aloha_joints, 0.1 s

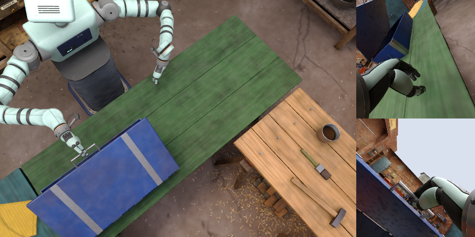R joints 98 79 -66 102 37 -55 94, 706 -261 367, 78 1 -63, 63 1 78, 0, tips 13 35 104, 17 41 105, 5 36 103. L joints 40 71 -21 114 111 -77 2, 493 250 72, 0 0 -100, -51 86 0, 24, tips 13 -21 104, 18 -58 106, 3 -58 105. Torso joints 158. Base. Camera 1085 -112 1470, -23 21 -95, 63 78 2
[0.700, 1.245, -0.359, 1.982, 1.937, -1.351, 0.033, 0.30, 0.013, -0.021, 0.104, 0.018, -0.058, 0.106, 0.003, -0.058, 0.105, 1.705, 1.378, -1.156, 1.787, 0.644, -0.956, 1.632, 0.00, 0.013, 0.035, 0.104, 0.017, 0.041, 0.105, 0.005, 0.036, 0.103, 0.158, 0.000, 0.000, 0.000]

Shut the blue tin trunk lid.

[0.698, 1.250, -0.356, 1.988, 1.937, -1.350, 0.036, 0.30, 0.013, -0.021, 0.104, 0.018, -0.058, 0.106, 0.003, -0.058, 0.105, 1.668, 1.434, -1.164, 1.895, 0.601, -0.994, 1.719, 0.00, 0.012, 0.055, 0.094, 0.016, 0.024, 0.097, 0.005, 0.033, 0.101, 0.158, 0.000, 0.000, 0.000]
